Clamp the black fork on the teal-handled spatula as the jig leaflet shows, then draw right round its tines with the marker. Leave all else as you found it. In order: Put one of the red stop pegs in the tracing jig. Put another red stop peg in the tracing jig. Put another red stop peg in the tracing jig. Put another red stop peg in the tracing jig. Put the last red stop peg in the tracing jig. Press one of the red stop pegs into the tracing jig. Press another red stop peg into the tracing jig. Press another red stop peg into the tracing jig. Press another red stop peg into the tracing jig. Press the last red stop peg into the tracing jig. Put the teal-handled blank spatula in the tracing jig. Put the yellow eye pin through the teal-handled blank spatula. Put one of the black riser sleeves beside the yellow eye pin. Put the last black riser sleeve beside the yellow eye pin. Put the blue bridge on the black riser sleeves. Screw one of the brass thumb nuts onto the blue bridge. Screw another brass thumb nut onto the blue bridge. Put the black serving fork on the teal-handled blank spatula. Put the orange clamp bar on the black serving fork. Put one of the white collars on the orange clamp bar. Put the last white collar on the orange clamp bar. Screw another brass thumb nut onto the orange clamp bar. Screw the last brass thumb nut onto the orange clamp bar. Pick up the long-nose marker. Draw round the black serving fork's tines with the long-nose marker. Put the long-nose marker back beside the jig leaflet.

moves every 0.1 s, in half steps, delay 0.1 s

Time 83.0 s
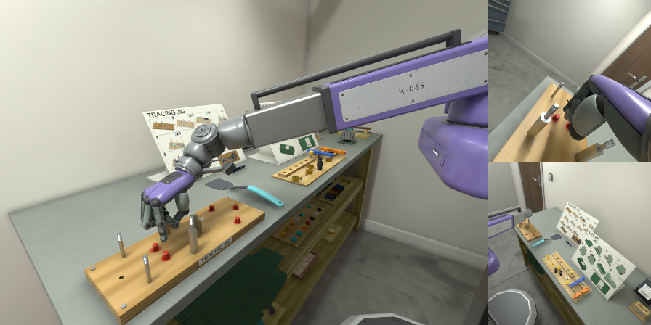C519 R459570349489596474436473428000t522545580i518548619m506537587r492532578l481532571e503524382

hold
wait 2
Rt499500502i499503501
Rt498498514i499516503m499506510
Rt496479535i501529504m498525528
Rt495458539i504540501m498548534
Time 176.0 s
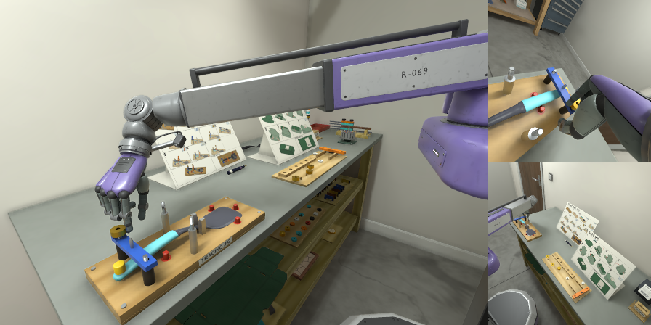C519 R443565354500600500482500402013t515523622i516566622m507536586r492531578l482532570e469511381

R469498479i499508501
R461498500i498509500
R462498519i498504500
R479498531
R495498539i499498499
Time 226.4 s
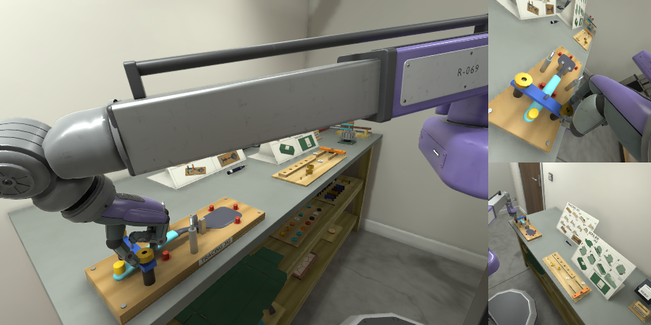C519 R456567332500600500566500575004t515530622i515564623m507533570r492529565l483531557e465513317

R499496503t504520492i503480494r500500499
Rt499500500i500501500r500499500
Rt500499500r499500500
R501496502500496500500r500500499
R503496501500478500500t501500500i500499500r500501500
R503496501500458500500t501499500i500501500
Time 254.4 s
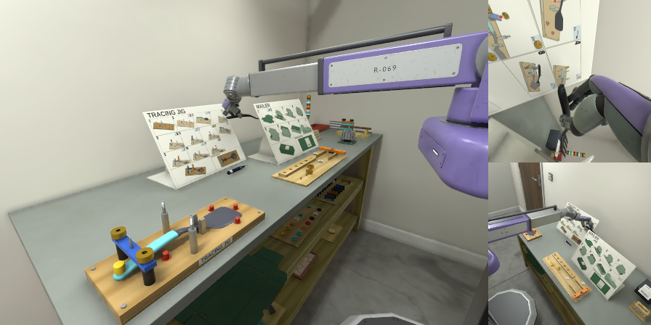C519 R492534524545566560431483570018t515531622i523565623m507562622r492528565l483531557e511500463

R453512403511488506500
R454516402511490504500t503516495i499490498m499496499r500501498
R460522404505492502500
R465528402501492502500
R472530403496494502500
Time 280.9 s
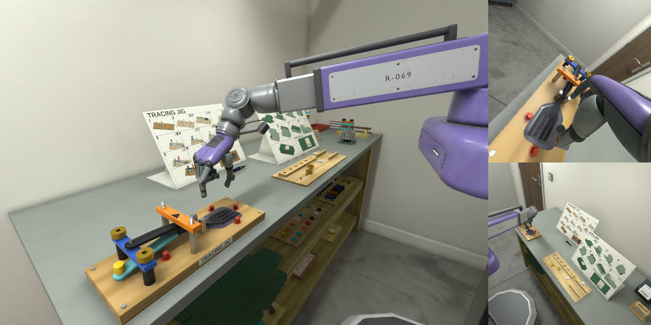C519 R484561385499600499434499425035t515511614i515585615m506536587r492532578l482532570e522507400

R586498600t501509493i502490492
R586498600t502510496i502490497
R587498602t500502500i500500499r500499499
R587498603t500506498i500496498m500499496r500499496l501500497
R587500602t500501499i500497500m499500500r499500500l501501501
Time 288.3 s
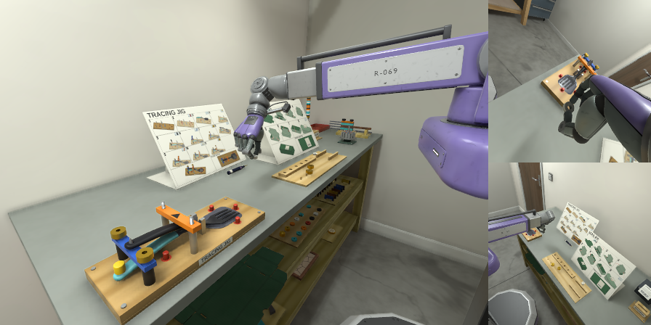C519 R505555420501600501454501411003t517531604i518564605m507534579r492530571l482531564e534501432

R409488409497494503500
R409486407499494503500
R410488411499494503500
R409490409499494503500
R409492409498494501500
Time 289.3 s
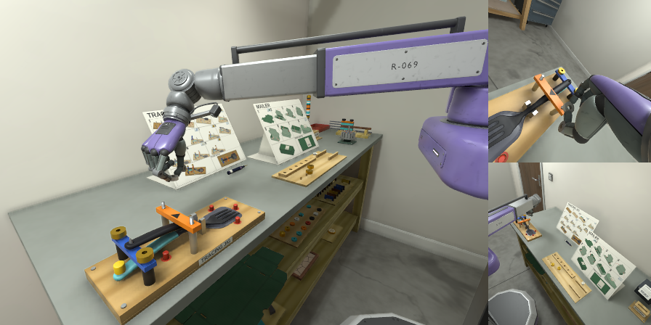C519 R456552372501600500464501407003t517531604i518564605m507534579r492530571l482531564e487500395

R485538487
R497522499
R500508500
hold
hold
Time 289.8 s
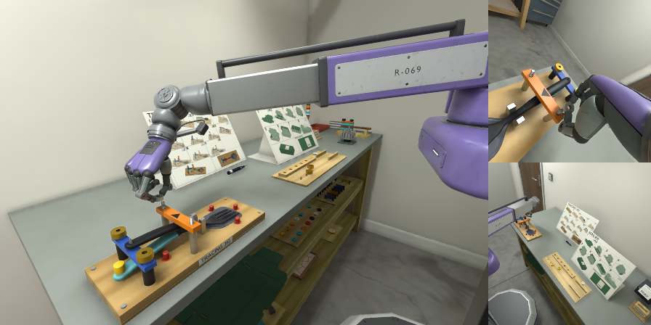C519 R451560367500600500465500406003t517531604i518564605m507534579r492530571l482531564e482507391

R503498501
hold
hold
R503498501
hold
R505496502
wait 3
R505498502504500498500
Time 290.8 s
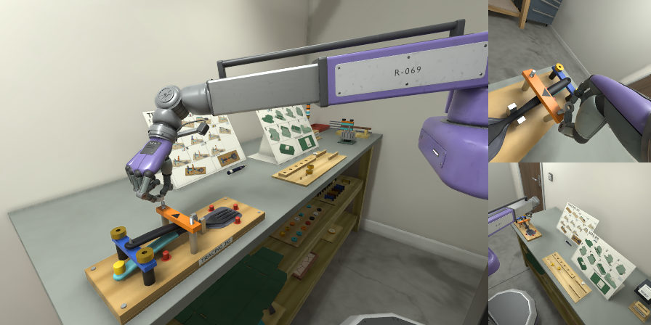C519 R451560367500600500465500406003t517531604i518564605m507534579r492530571l482531564e482507391

R509500505505500498500
R510502507507500495500
R510502507505500496500
R506504504504500498500
R505506502
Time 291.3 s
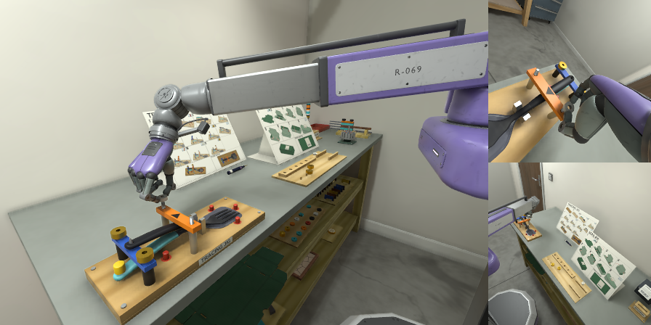C519 R453561368503600504465505406003t517531604i518564605m507534579r492530571l482531564e482506390

R503506501
R503506501
hold
R502502499
Rt500502499i500497499m500500499l501500500
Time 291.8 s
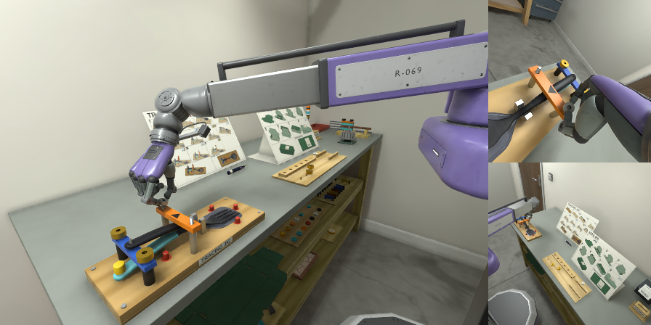C519 R453563368503600505465506406003t517531604i518563604m507534579r492530571l482531564e483508390

hold
hold
R503502501
R503508501
R501510502
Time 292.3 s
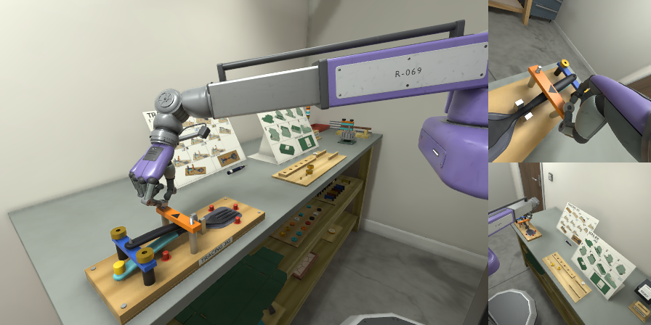C519 R453564368503600505465506406002t517532604i518563604m507534578r492530571l483531564e483508390

R501508502
R503504501t500501500i500499500
R503502501t500499500i500501500r500500501l500500501
Rr500500501l500500501
Rt500498500i500501500r500500499l501500500
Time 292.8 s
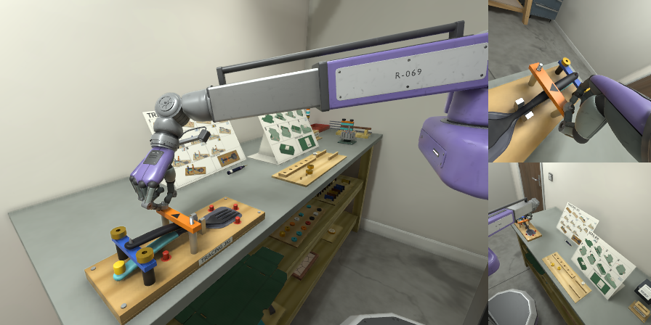C519 R453566368503600505465506406003t517531604i518564605m507534578r492530572l482531564e483510390

Rt500498500i500501500r500500499l500500499
Rt500496500i500503500
Rt500496500i499504500
Rm500500502r500500501l500500502
R503496501m500501503r499501503l500501502
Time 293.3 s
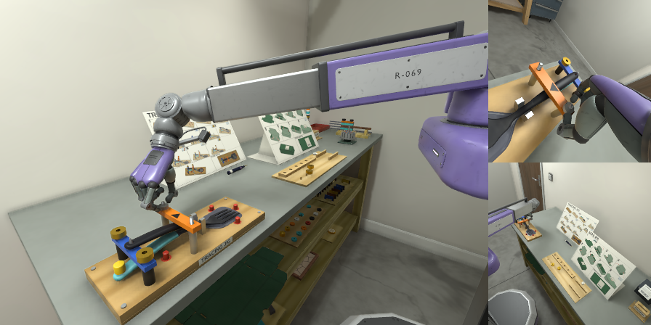C519 R453566368503600505465506406009t518527604i518568605m507534578r492530571l482531563e482510390

R503484501m500501503r499500504l500501502
R504468505m500501503r499501503l500501502
R513454514m500501503r500501503l500501502
R526446530500502500500m500501503r500501503l500501505
R548454555500506500500m500501503
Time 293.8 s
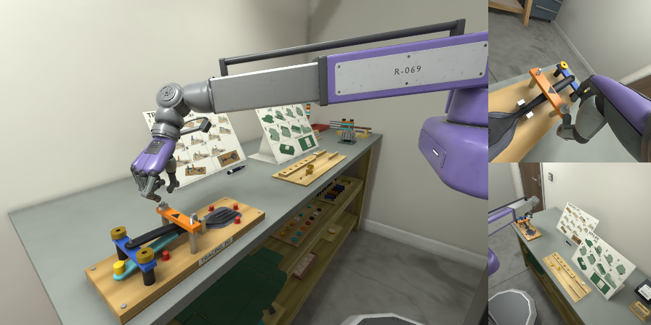C519 R454559370503600505465506406011t518526604i517569605m507535583r491531576l482532567e484506391

R566466580500506500500m500501503
R576480593498506501500
R583492599498508501500
R584498601500508500500
R585502602501508497500t500499500i500502500
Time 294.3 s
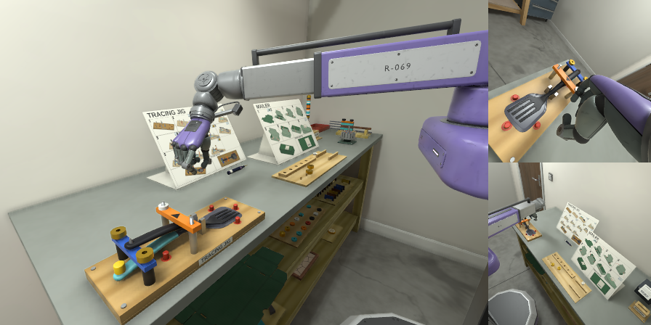C519 R473553392502600504459504409012t518526604i517569605m507536586r491531578l482532570e502499408

R584504601499508498500
R585504602500508500500
R582504601502508499500
R582506601502508499500
R582506601500510500500
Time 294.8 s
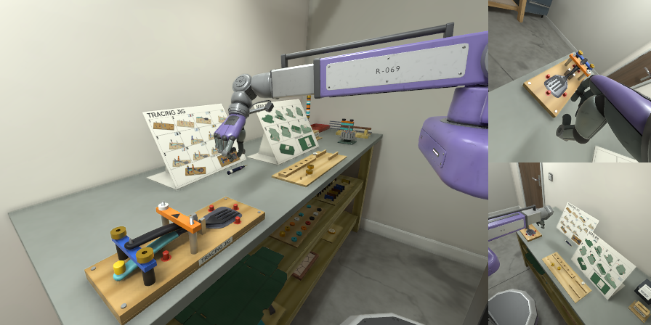C519 R495554419502600503452503412014t518525604i517571605m507536586r491531578l482532570e524500429

R585506602500510500500
R584504601501508497500
R582504601501508497500
R582506601500510500500
R582506601500510500500
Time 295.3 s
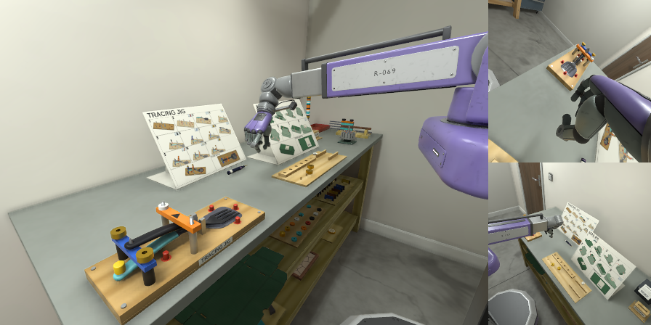C519 R517555446501600502445502417014t518525604i517571605m507536586r491531578l482532570e544501450

R582506601501510497500
R582506601501510497500
R584506601500508500500
R582506601500508500500
R582506601502510499500
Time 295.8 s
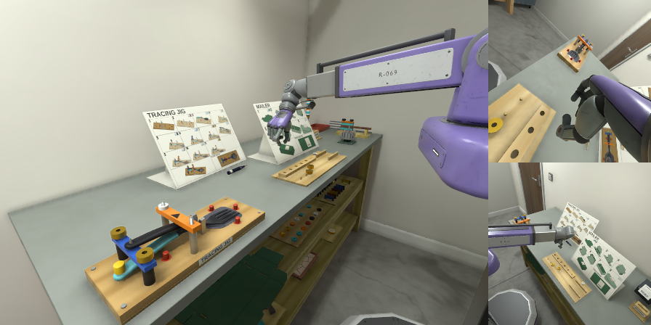C519 R539557472501600501437501422014t518525604i517571605m507536586r491531578l482532570e564503472

R582506601502510499500
R585506602499508498500
R583508603499508498500
R582508601500508500500
R581508600502508499500
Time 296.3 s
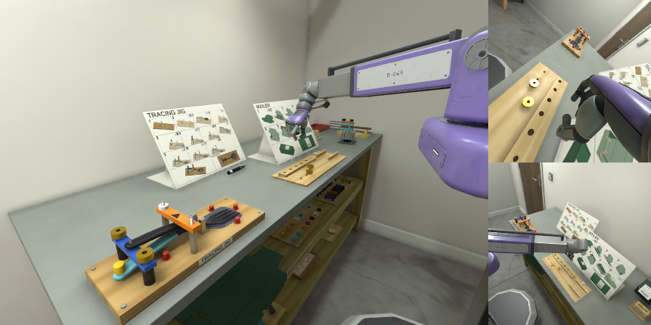C519 R561559499500600500431500428014t518525604i517571605m507536586r491531578l482532570e583505496

R582512601502508499500
R581516600502508499500
R579528599500508500500
R574540592500508500500
R558558573502506499500
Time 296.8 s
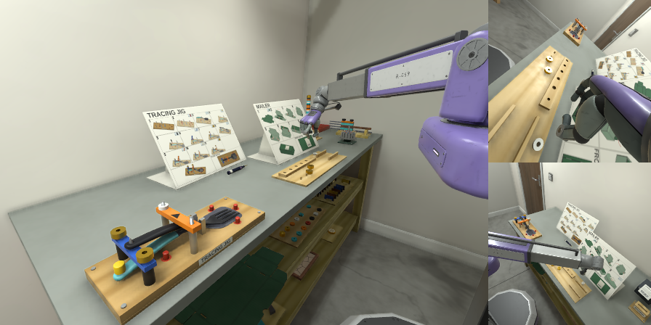C519 R583564525499600499426499433014t518525604i517571605m507536586r491531578l482532570e603509520

R539568548501506497500
R519558524
R506540508
R502520499
R499506498
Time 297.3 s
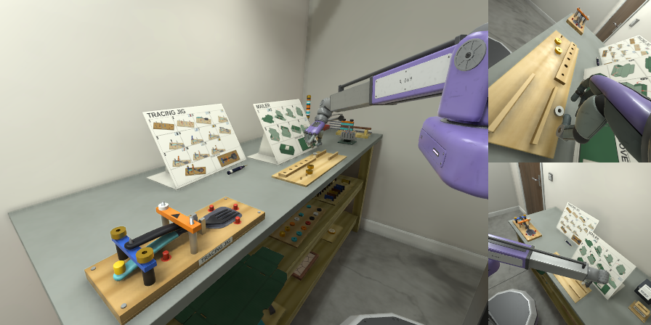C519 R590578534500600499423500436014t518525604i517571605m507536586r491531578l482532570e611522531

hold
R499500498
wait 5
R498498496
hold
hold
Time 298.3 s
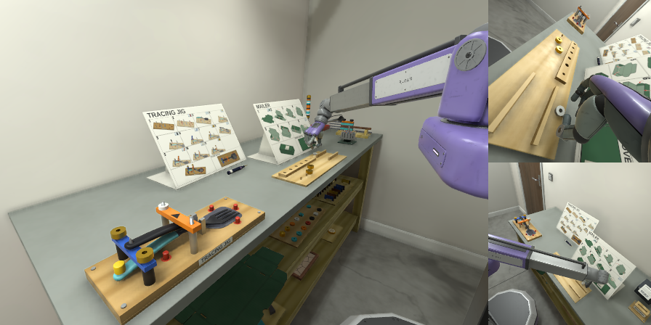C519 R590579534500600500423500436014t518525604i517571605m507536586r491531578l482532570e611523530

R499498498
hold
R499500498
R501508497501500502500
R501518497
R501524497
R501526497t500502500i500499500
R501524497t500505500i500496500
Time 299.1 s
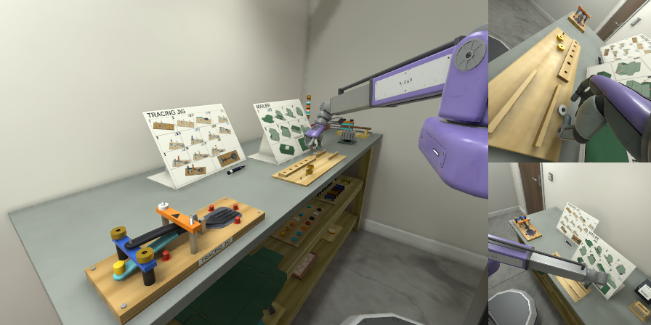C519 R590582534500600500423500436014t518525604i517571605m507536586r491531578l482532570e611526530

R499520498500502500500
R499512498i500496500
Rt500502500i501495500
hold
Rt500502500i501495500
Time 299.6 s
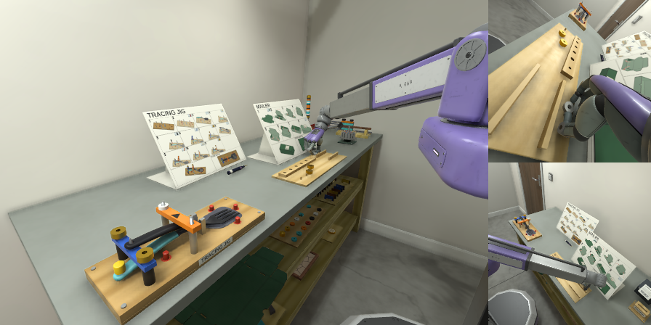C519 R590587533500600500423500436007t518530604i518566605m507536586r491531578l482532570e612530530

Rt500502500i501495499
Rt500499499i500499499
Rt500500499i500498499m500499498r500499497l501499498
Rm500498496r500499496l501499497
R500496500t500503499i500497499m500498496r500499496l501499496
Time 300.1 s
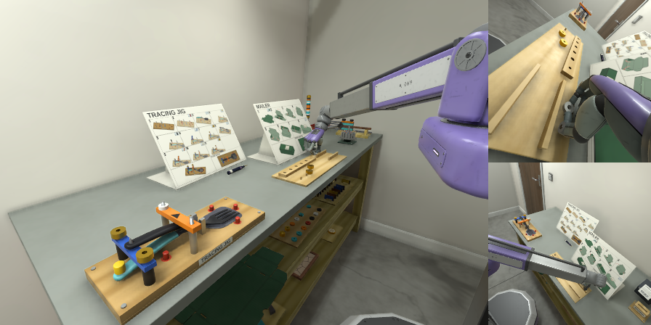C519 R590587533500600500423500436005t517530604i518563605m507536586r491531578l482532570e612530530

R499482498m500498496r500499496l501500497
R498464495500498500500m500499496r500499496l501500498
R489438481500496500500r500499496l501500498
R478420464500496500500m500500498
R461422436500494500500
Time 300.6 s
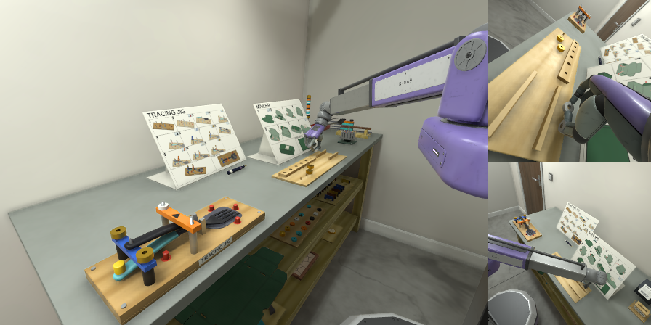C519 R589580532500600500424500435002t518531604i518563605m507534580r492530573l483531564e611524528

R447436414500492500500
R437454403500492500500
R432468397500492500500
R433478394498492501500
R433484392498492501500
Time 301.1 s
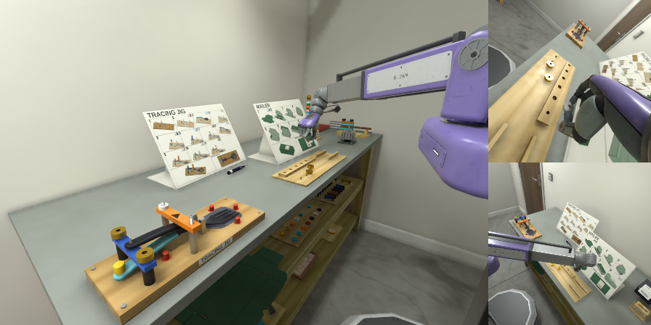C519 R575564510500600501428501430002t518531604i518563605m507534579r492529572l483531563e597510507

R431486393498492501500
R431488393498492501500
R431490393498492501500
R431490393498492501500
R432490395499492503500
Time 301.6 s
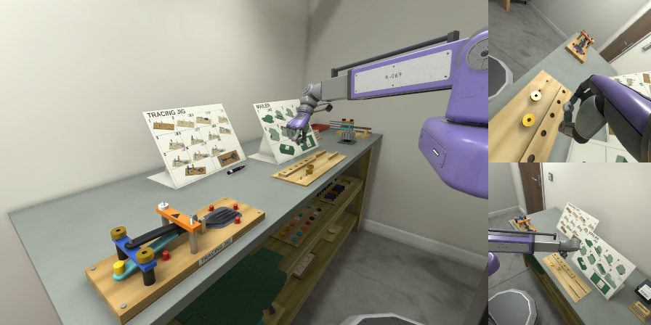C519 R556561481500600500434501425002t518531604i518563605m507534579r492529571l483531563e581506482

R431490393499492503500
R433490392498490501500
R431488393498490501500
R431488393498492501500
R431490393499492503500
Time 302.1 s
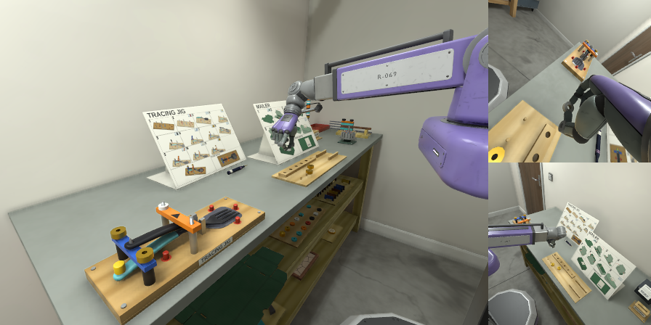C519 R537558453500600500440501420002t518531604i518563605m507534579r492529571l483531563e565504457

R431490393499490503500
R432488395498490501500
R432488395498492501500
R432490395499492503500
R429490394499492503500
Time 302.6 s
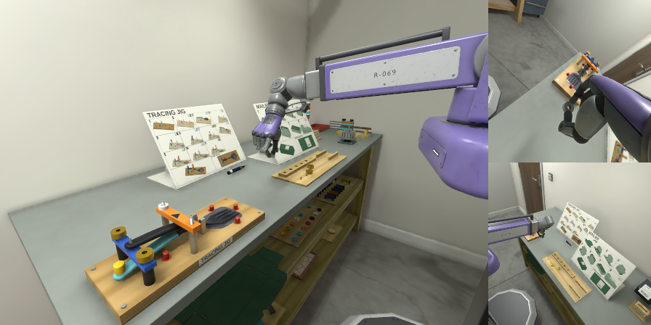C519 R519555424501600501447501415002t518531604i518563605m507534579r492529571l483531563e549501434

R430488396498492501500
R430488396498492501500
R432490395498492501500
R431490393497492503500
R429490394497492503500
